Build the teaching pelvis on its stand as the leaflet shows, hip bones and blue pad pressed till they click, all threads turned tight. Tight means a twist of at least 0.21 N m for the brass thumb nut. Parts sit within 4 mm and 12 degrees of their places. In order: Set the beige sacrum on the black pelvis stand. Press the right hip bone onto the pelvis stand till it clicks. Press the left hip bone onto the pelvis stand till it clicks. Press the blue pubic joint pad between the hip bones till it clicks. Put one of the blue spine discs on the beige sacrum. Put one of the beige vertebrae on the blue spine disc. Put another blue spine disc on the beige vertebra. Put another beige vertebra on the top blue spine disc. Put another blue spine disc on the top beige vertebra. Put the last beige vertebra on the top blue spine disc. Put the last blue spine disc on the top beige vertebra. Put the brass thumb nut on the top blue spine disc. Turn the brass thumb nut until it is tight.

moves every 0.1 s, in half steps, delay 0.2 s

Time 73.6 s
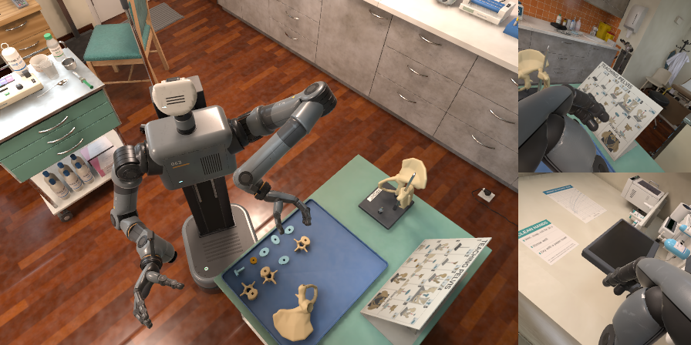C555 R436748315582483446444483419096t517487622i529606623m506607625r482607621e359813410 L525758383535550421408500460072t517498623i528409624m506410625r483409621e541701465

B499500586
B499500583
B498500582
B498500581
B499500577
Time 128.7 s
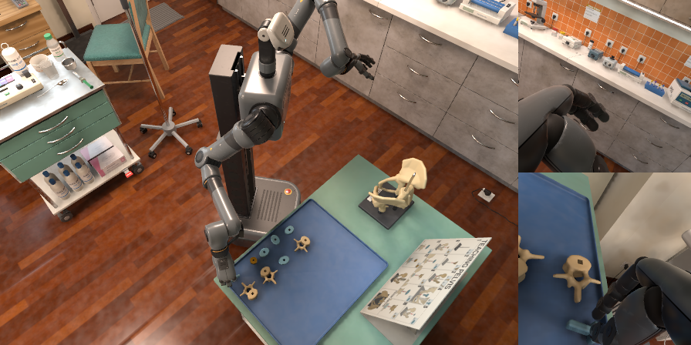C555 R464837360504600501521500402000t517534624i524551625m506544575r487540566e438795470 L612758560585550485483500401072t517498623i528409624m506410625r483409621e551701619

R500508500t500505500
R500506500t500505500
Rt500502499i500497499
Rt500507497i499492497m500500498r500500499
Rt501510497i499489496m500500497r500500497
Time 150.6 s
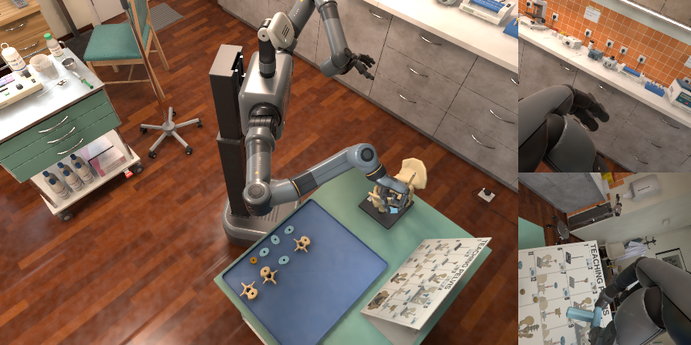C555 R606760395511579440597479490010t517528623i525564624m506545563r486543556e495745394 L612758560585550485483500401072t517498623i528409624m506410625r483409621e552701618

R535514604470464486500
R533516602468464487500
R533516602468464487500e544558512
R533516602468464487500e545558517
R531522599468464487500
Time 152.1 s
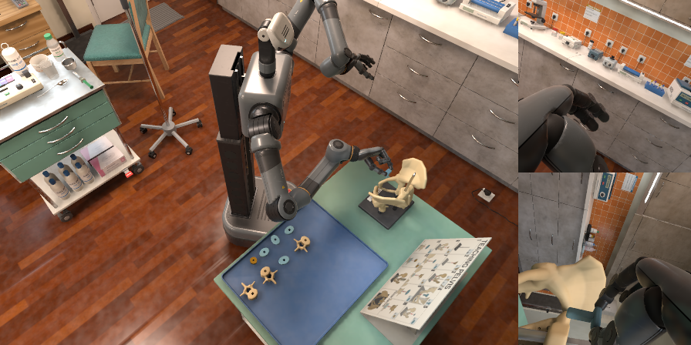C555 R617800455565533431576474560010t516528623i525564624m506545563r486543556e509786406 L612758560585550485483500401072t517498623i528409624m506410625r483409621e551701619

R494526508
R497508503
hold
hold
R504502492501504504500
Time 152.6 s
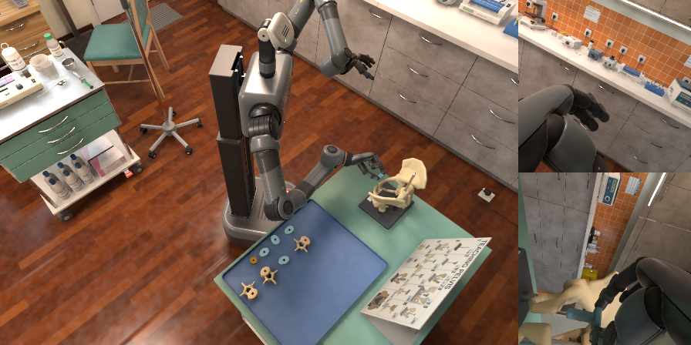C555 R615810458565533432576474560010t516528623i525564624m506545563r486543556e508789408 L612758560585550485483500401072t517498623i528409624m506410625r483409621e551701619

R504506486501508507500
R504510486501508507500
R504516489499506506500
R502518496
R500518500
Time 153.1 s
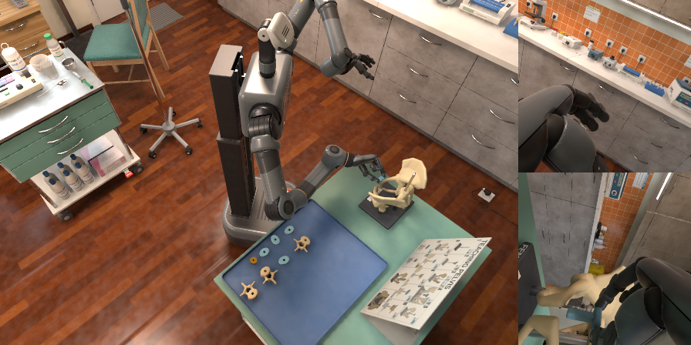C555 R616812455560536428580478556010t516528623i525564624m506545563r486543556e509789409 L612758560585550485483500401072t517498623i528409624m506410625r483409621e551701619

R500520500
R500520500
R499518498
R499516498
R500510500
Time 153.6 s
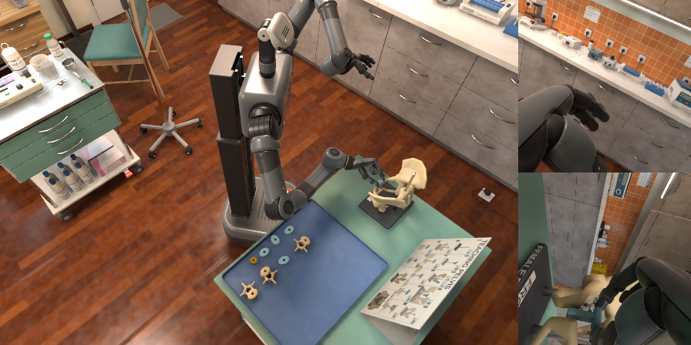C555 R616817455559536428580478556010t516528623i525564624m506545563r486543556e509791410 L612758560585550485483500401072t517498623i528409624m506410625r483409621e551701619

hold
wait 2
Rt502508498i499492498
Rt500501500i500499500
Rt500499500i500501500
Rt500498500i500501500
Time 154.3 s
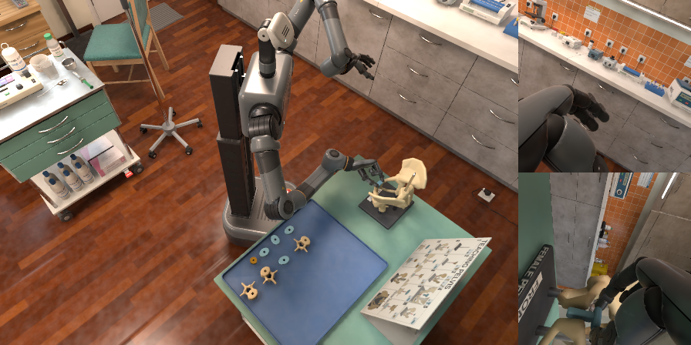C555 R616819455559536428580478556010t516528623i525565625m506545563r486543556e509791411 L612758560585550485483500401072t517498623i528409624m506410625r483409621e551701619

Rt500498500i500502500
Rt500497500i500502500
Rt500494500i500506500m500499504r500499504
Rt501495500m500500506r500499505
Rm500501507r500500506
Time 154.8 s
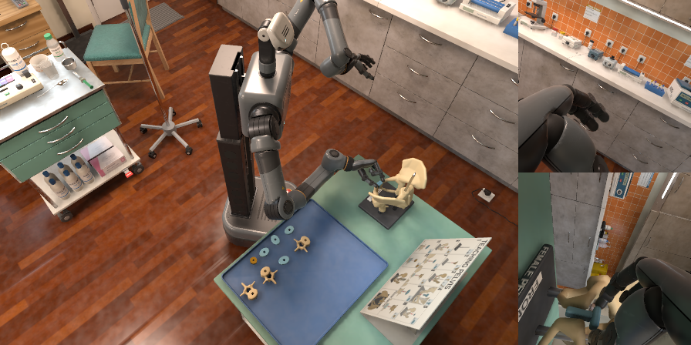C555 R616819455559536428580478556015t516525623i525568625m506545563r486543556e509791411 L612758560585550485483500401072t517498623i528409624m506410625r483409621e551701619

Rt501498500m500500506r500499506
Rt501498500m500500505
Rm500499504r500498504
Rt501497501r500499502
hold
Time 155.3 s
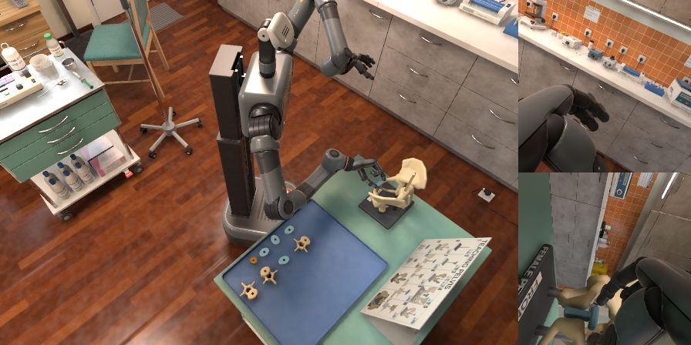C555 R616818455559536428580478556021t516521623i526572625m506544573r487541565e509791411 L612758560585550485483500401072t517498623i528409624m506410625r483409621e551701619

hold
R500494497525500479500t501504500i500495500
R502486496546500462500t501505500e472502497
R501484494548500460500i499495500e476504499
R502486496539500465500t500505500i499495500e483506501
R502494499522500479500t500500499i500495500
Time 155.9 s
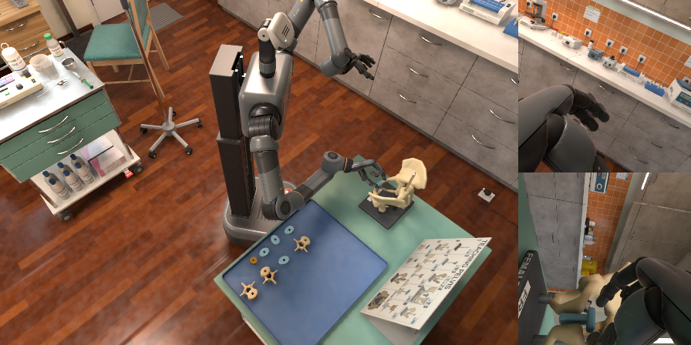C555 R616816455566540436574454548016t517524624i525568625m506544574r487540566e505792410 L612758560585550485483500401072t517498623i528409624m506410625r483409621e551701619

Ri499494500
Rt500499500i499494500
R501500502500500500500i499494500
R500500500t500499501i499494500
Rt501500500i500494500
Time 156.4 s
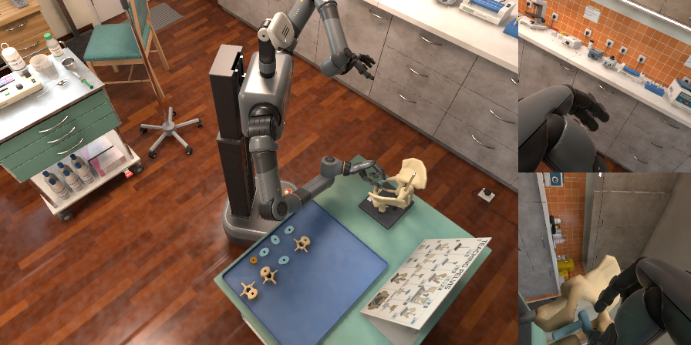C555 R617815455571539442568439541012t516524623i525560625m506544574r487540566e504793411 L612758560585550485483500401072t517498623i528409624m506410625r483409621e551701619

Rt501500500i500494500
Rt501505499i500497499
Rt501511498i499492496m500500499r500500499
Rt502518496i499487493m500500497r500500497
Rt502521494i499485492
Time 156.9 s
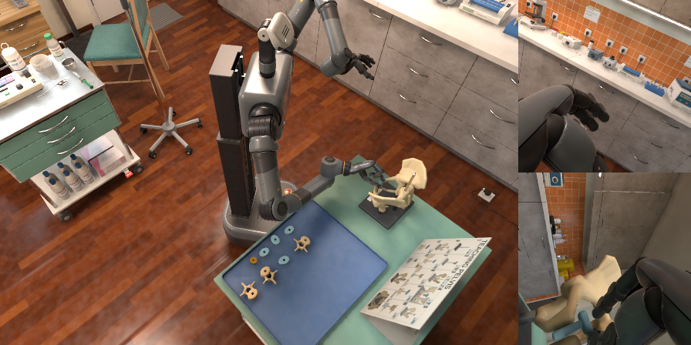C555 R617815454571540442568439541007t516524624i524552625m506544574r487540566e503793411 L612758560585550485483500401072t517498623i528409624m506410625r483409621e551701619

Rm500500497r500500497
Rt503515496m500500497r500500497
Rm500500497r500500497
Rt502497502i501510505m500500505r500500504
Rt502502502i501507505
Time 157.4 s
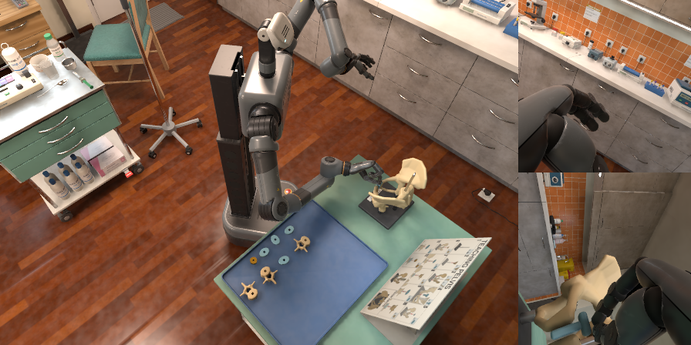C555 R617815455571540442568439541000t515535622i523543620m506544570r487540562e504793411 L612758560585550485483500401072t517498623i528409624m506410625r483409621e551701619

R501498502m500500505r500500505
R504498505t500505501
R505500506t500506500
Rt500504499i500498499
R500500500t501510496i499491496m500500498r500500499
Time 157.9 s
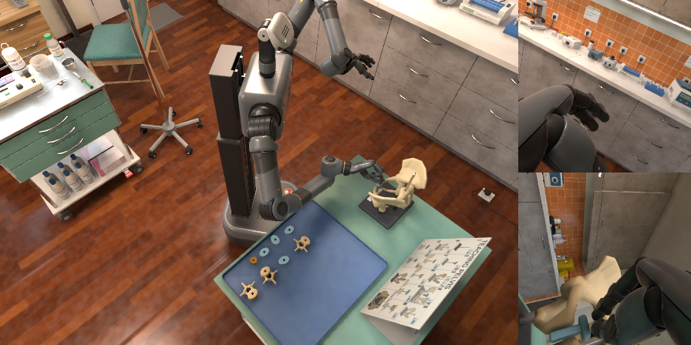C555 R617815455571540442568439541000t517537624i524551625m506544575r487540567e504793411 L612758560585550485483500401072t517498623i528409624m506410625r483409621e551701619

Rt502516494i499483493m500500497r500500497
Rt501507497i499492497m500500497
R500504500t502503499i500497499m500500497r500500497
R500510500t502502500i500500499m500500497r500500497
R500512500t501503499i500501500r500501498
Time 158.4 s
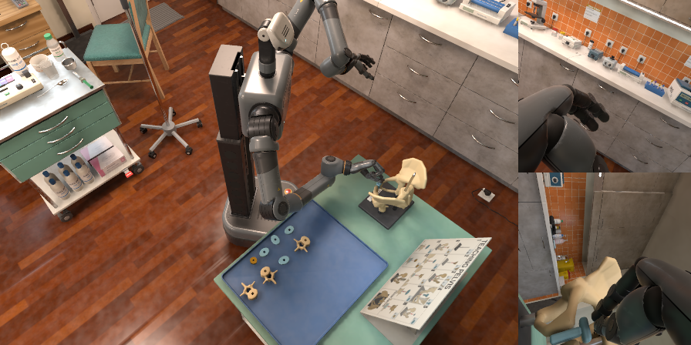C555 R618815455571540442568439541000t515539623i524548624m506544572r487540564e504793411 L612758560585550485483500401072t517498623i528409624m506410625r483409621e551701619

R500514500i500502500m500499500r500501500
R500516500m500500502r500500502
R500516500t504511496i499490495
R502516499t505517494i498482491m500501498r500500499
R502518499t506518493i499481490m500500497r500500497
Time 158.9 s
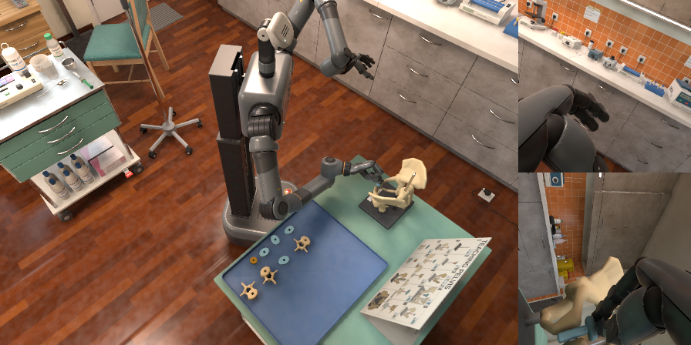C555 R617817455571539441567438541000t513541622i524549624m506543571r487541563e504794412 L611758560586550485483500401072t517498623i528409624m506410625r483409621e551701619

R500518497t506517494i499481490m500500497
R499518498m500500497r500500497
R500520497m500500497r500501497
R500520497m500500497
R500520497m500500497r500501498
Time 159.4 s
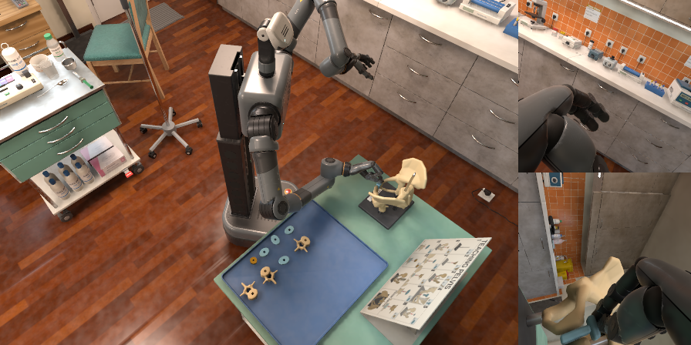C555 R618818456571538442567438541000t513546621i524549624m506544567r487541560e504795412 L611758560586550485483500401072t517498623i528409624m506410625r483409621e552701618

Rm500501498r500501498
R500522497
Rt505506498i499487494m500501497r500501498
Rt503498501i500495499r500501498
Rm500500501r500500501
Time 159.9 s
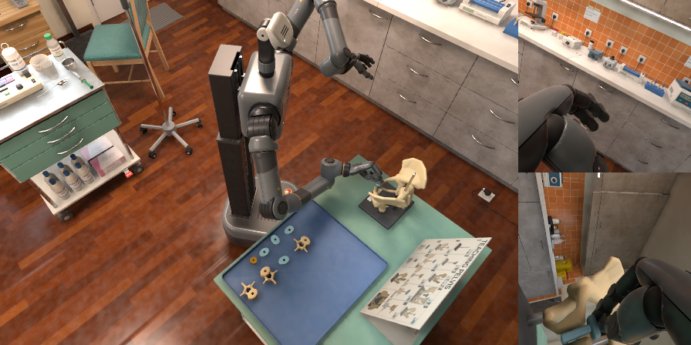C555 R617818456572538441567437541000t513546621i524550625m506545563r486542556e504795413 L611758561586550485483500401072t517498623i528409624m506410625r483409621e552701618

Rt503502499i499491496m500499504r500499503
Rt504509497i499483493m500499505r500499504
R504502499500500500500t505514494i498478489m500500502r500500501
R503498500501500502500m500500499
R500494500501500504500i498479489r500501498
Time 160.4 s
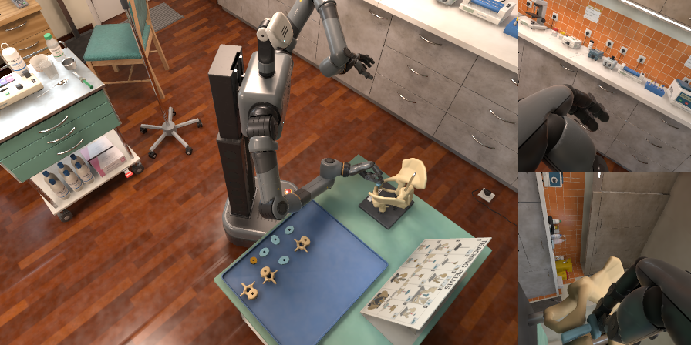C555 R617818456572538441566437541000t513546621i524549625m506544566r487542559e504795413 L611758560586550485483500401072t517498623i528409624m506410625r483409621e551701619

R493486504m500500498
R486476509
R488478507i499487493
R495490504i499488494
hold
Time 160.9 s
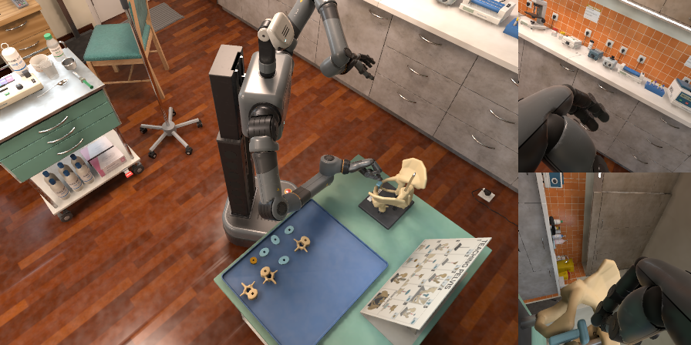C555 R616814457571540442568438541000t512547621i523543622m506545564r486543557e503794412 L611758560585550485483500401072t517498623i528409624m506410625r483409621e551701619

Rt506505499i500495498m500501497r500501498
Rt504494502i501506502m500500501r500499501
Rt501495502m500501503r500498504
Rt501492502i501511504m500499505
Rt498482503i502522505m500499505r500499503
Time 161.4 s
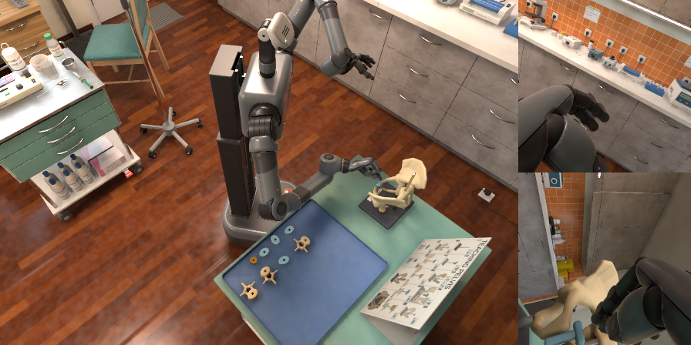C555 R616814457571539442568438541000t512544622i523545623m506545564r487542558e503794412 L612758560585550485483500401072t517498623i528409624m506410625r483409621e551701619

R500500500t500469504i504543505m500499506r500500503
Rt502459501i505550499m500499507r500499505
Rt503461497i503537497r500499506
Rt505473496i502520496m500500503
Rt503485496i501509497
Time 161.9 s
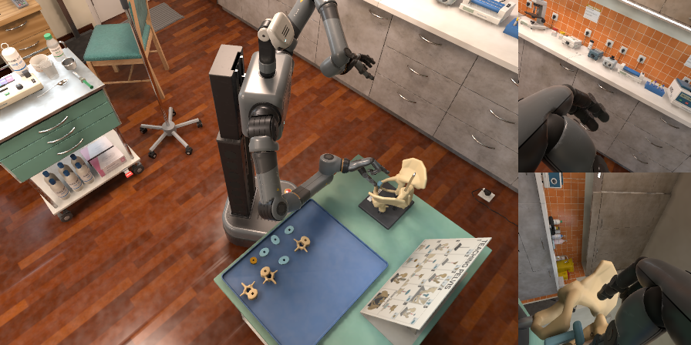C555 R616814457571539442568438541052t513501625i528597626m506543574r487540565e503794412 L612758560585550485483500401072t517498623i528409624m506410625r483409621e551701619

Rt502494498
hold
Rt501499500
Re482518515
Re458542537
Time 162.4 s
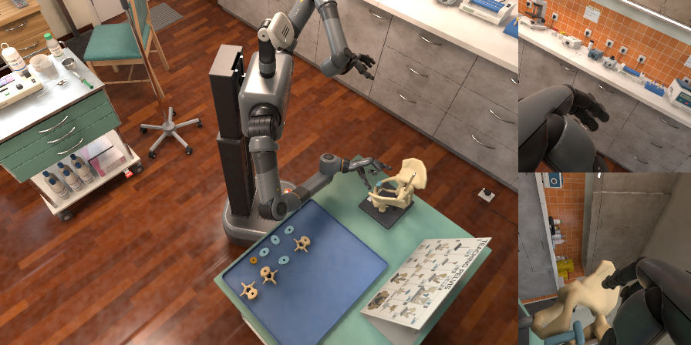C555 R616814457571540442568438541070t516487621i529602625m506544575r487540567e503794412 L612758560585550485483500401072t517498623i528409624m506410625r483409621e551701619

Re447554552
Re446554561
Re448550569
R502500499e452546577
Re456540581
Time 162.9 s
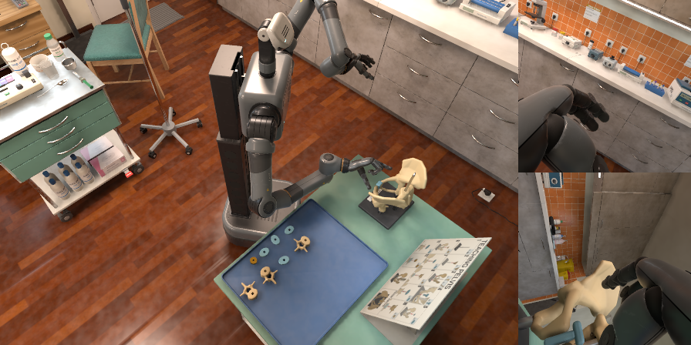C555 R616814457571540442568439541070t517487622i529602625m506544575r487540567e490807426 L612758560585550485483500401072t517498623i528409624m506410625r483409621e551701619

Re461536587
R499500498e465530592
Re472524594
Re479518596
Re485512594
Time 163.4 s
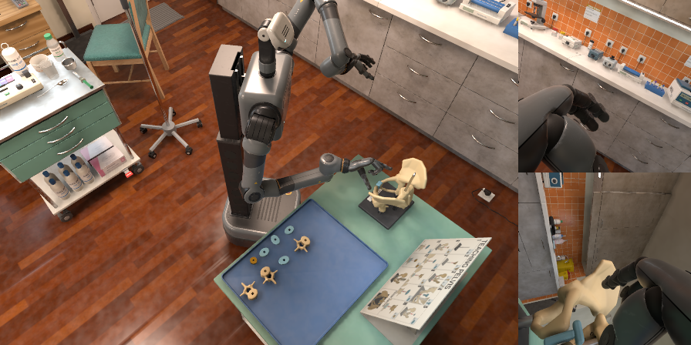C555 R616814457571540442568438541070t517487622i529602625m506544575r487540567e481815445 L612758560585550485483500401072t517498623i528409624m506410625r483409621e552701618

Re489504590
R500500500500500500500e494498580
Re499496564
Re500496547
Re501496536
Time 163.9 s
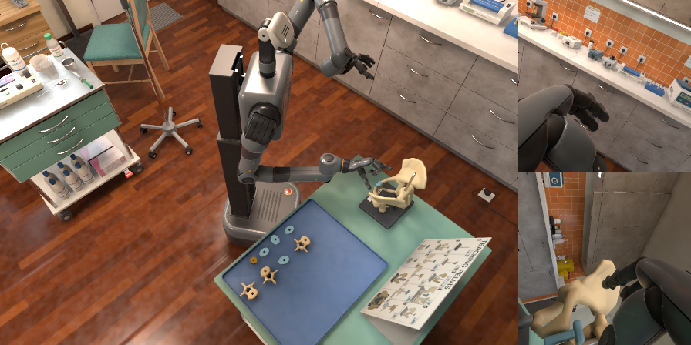C555 R616814457571540442567438541070t517487622i529602625m506544575r487540567e477817473 L612758560585550485483500401072t517498623i528409624m506410625r483409621e552701618

R500500497
R488500489t500505502i500496501e487498500
R467502476t500511502i499490500e465496474
R444508458t500511502i499490500e441490442
R425508445499500498500t500510500i499493498
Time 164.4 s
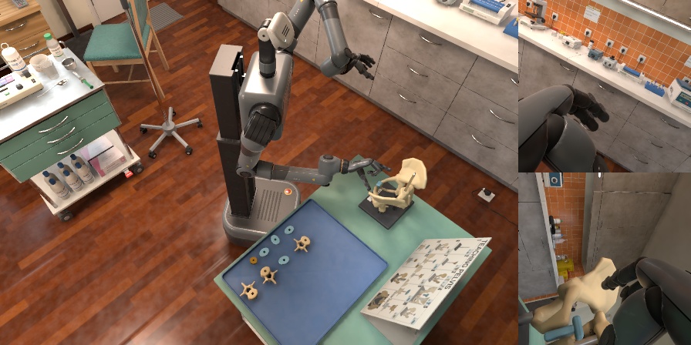C555 R612814455571540442567438541062t517491623i528597626m506544575r487540567e474816476 L612758560585550485483500401072t517498623i528409624m506410625r483409621e551701619

R416508437500502497500t500509496i500493492
R415508438504502499500t500510491i499489486
R417508439510504502500t500512485i499489485
R419510437521508506500t500510494i500498501e425442464
R418510436530512508500t500513497i499491499m500500498r500500498e431446498
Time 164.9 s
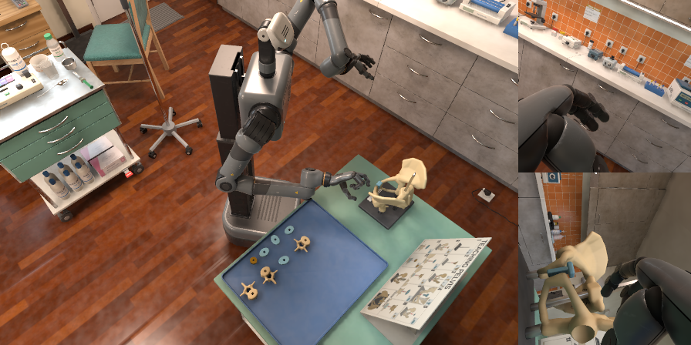C555 R591817439570542443568437538035t517510615i527579612m506544575r487540567e452805452 L612758560585550485483500401072t517498623i528409624m506410625r483409621e551701619

R419512435539514512500t500502496i500499497m500500501r500501500e437452524
R421512436542514512500t501503499i500495497m500500499r500500499e448460546
R425512438544516512500t501510497i499491497m500500498r500500498
R425512435544516512500t500497500i500502500m500500501r500500501e492504619
R425512438543516514500t500506496i500495495m500500499r500500499e493496573
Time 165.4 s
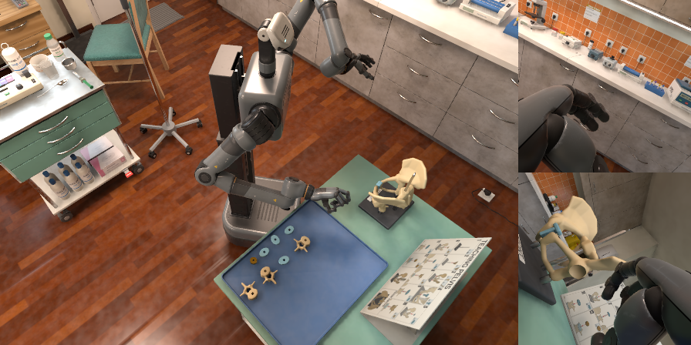C555 R569821421558568455578437506022t518520611i526572612m506544573r487540565e437794461 L612758560585550485483500401072t517498623i528409624m506410625r483409621e551701619

R423516439543516514500t499492498i501508499m500500502r500500502e480478514
R423516436546516514500e477476488
R425514435546516514500e484484484
R426514437543516514500i500502500e493490485
R427514438543516514500e495492475
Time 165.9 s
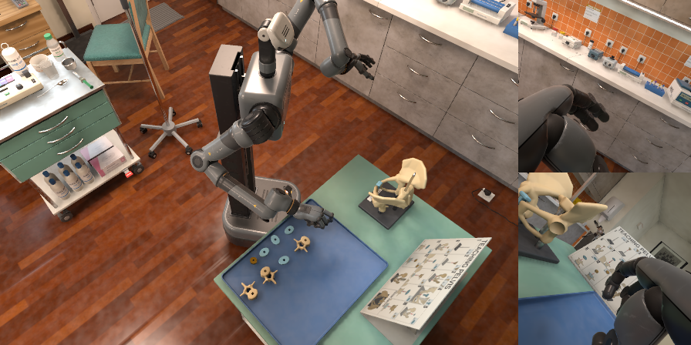C555 R548825405544588481583452471028t517516608i527577609m506544575r487540567e433791467 L612758560585550485483500401072t517498623i528409624m506410625r483409621e551701619

R427514438544514512500e504502473
R427516438544514512500e503500463
R426516437543514514500e496486451
R427516438543514514500
R430514441543514514500
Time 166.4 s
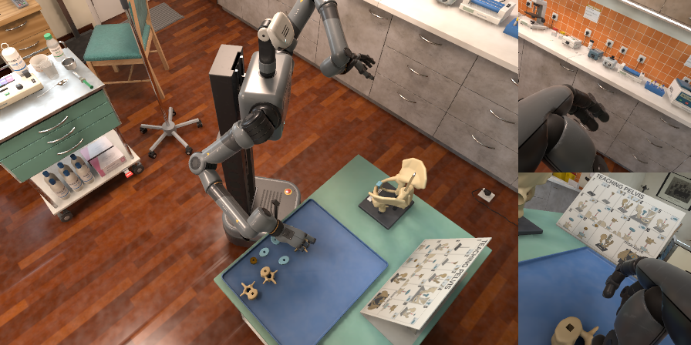C555 R528829389532594515582481446029t517515608i527577609m506544575r487540567e433789458 L612758560585550485483500401072t517498623i528409624m506410625r483409621e551701619

R439512449536512512500
R454510460526510509500
R472506476516506507500
R488502492
R497500500
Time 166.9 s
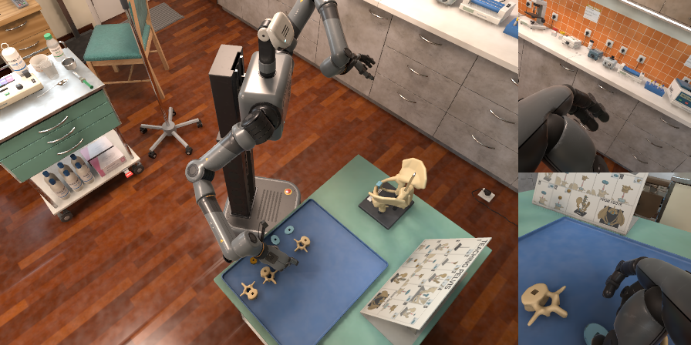C555 R514832378526588539577506436029t517515608i527577609m506544575r487540567e433784446 L612758560585550485483500401072t517498623i528409624m506410625r483409621e552701618

hold
hold
R504522505497500497500
R505544509496500495500
R505550509496500495500
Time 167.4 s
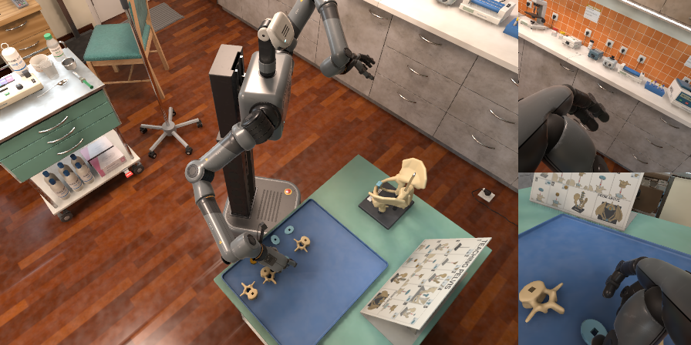C555 R513834378526588539576505436029t517515608i527577609m506544575r487540567e433785447 L612758560585550485483500401072t517498623i528409624m506410625r483409621e552701618

R504546507
R505542506
R504536505
R501520502
hold
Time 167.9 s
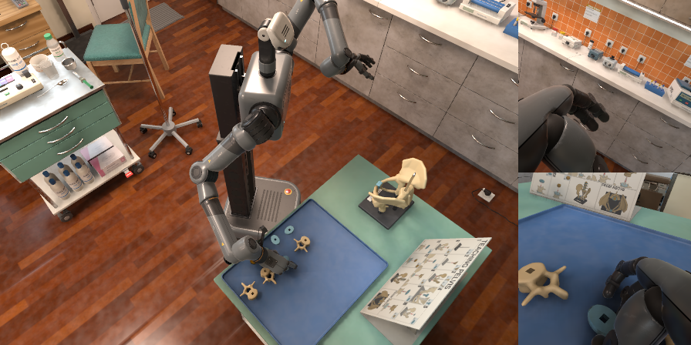C555 R515846380528588538577503436029t517515608i527577609m506544575r487540567e436790449 L612758560585550485483500401072t517498623i528409624m506410625r483409621e552701618

hold
hold
hold
R500504500
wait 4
Rt499505500i499495500
hold
Ri500495500
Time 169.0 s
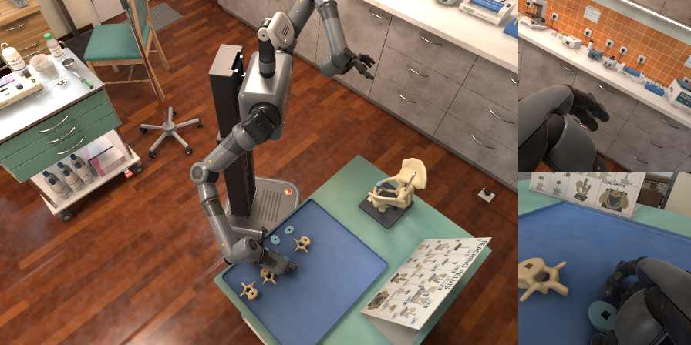C555 R515846380528588537576503436028t518515608i527576609m506544575r487540567e436790449 L612758560585550485483500401072t517498623i528409624m506410625r483409621e552701618

Rt500505500i500495500
Ri500495500
Ri500495500
Rt499504500i499495500
Rt499504500i500500499
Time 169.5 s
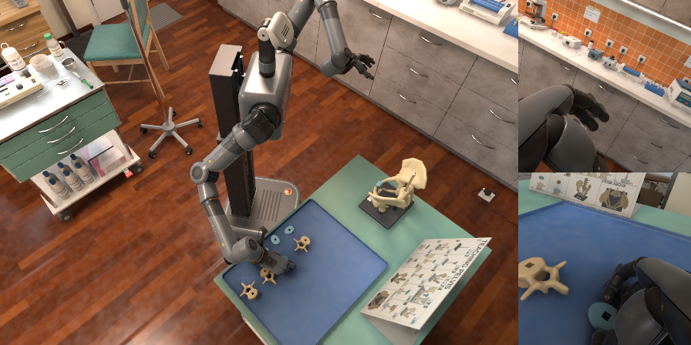C555 R515846380528588537576503436020t518519607i526568609m506544575r487540567e436790449 L612758560585550485483500401072t517498623i528409624m506410625r483409621e552701618

Rt499501500i500498499
Rt500503499i500496498m500500498r500500498
R502504499t500503499i500494498m500500497r500500497
Rt500504499m500500497
Ri499494498m500500497r500500497
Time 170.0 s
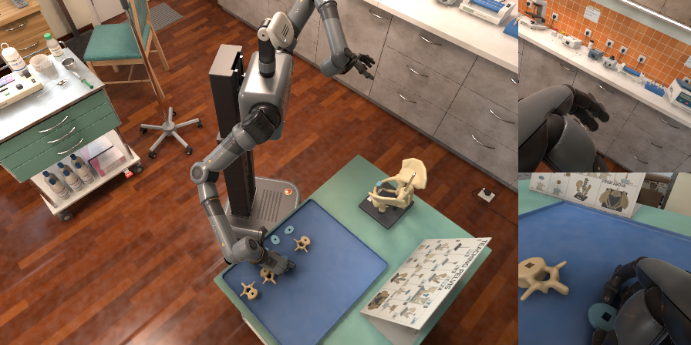C555 R515846380528588537576503436018t518521607i526567609m506544573r487540565e436790449 L612758560585550485483500401072t517498623i528409624m506410625r483409621e552701618

Rm500500497r500500497
Rm500500497
Rt499503499m500500497r500500497
hold
R502490499m500500497r500500497
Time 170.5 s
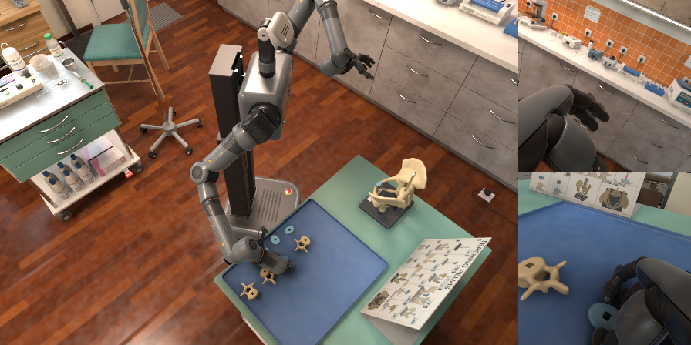C555 R514846380528588537576503436017t518522607i526567609m506544569r487540561e436790449 L612758560585550485483500401072t517498623i528409624m506410625r483409621e552701618

R502468499
R508450501499502496500t500501499i499495498m500500497r500501498
R522440505501504489500t501500500i500496499m500501499r500502499
R545444507500510479500m500500501r500501501
R570456509503518469500m500500503r500500502
